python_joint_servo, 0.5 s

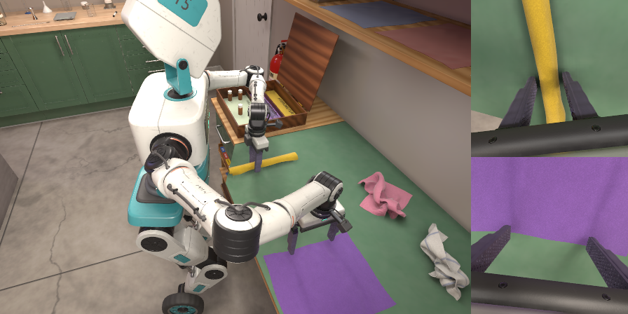R joints 114 57 -124 103 -80 73 -65, 459 -311 32, 2 1 -100, -96 -28 -2, 128. L joints 81 28 -88 124 83 -93 113, 319 71 15, 0 0 -100, 29 -96 -1, 44. Torso joints 281. Base. Camera 215 -790 812, 2 75 -66, 100 -4 -1
right.servo_j([1.983, 0.987, -2.157, 1.797, -1.403, 1.272, -1.138])
right.gripper.move(0.128)
left.servo_j([1.414, 0.493, -1.532, 2.167, 1.440, -1.623, 1.965])
left.gripper.move(0.044)
torso.move(0.281)
base.move(0.000, 0.000, 0.000)

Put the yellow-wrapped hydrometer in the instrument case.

left.servo_j([1.415, 0.493, -1.531, 2.167, 1.442, -1.624, 1.965])
left.gripper.move(0.036)
